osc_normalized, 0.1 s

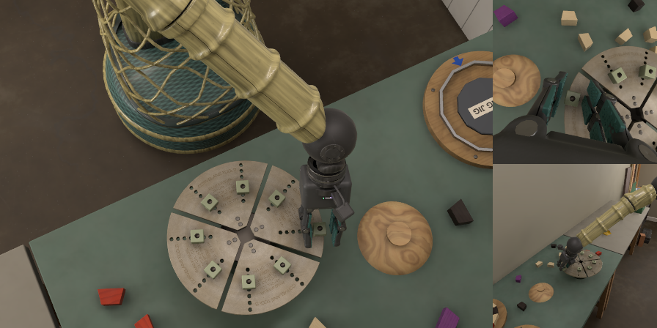R 847 -16 135, 43 -17 -89, -37 -93 0, 38. Camera 1025 -251 1290, -29 14 -95, 42 91 0

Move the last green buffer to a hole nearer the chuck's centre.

[-0.004, 0.001, -0.002, 0.000, 0.000, 0.000, 1.00]
